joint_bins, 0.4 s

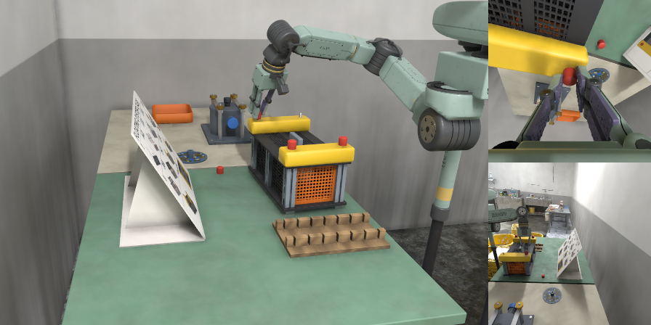R joints 89 109 -74 108 -92 98 -92, 641 -323 208, 16 -40 -90, 93 38 0, 20. Torso joints 597. Base. Camera 898 1010 549, -15 -92 -35, -99 15 2

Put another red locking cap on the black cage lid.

128 128 128 128 128 128 128 88 128 128 128 128
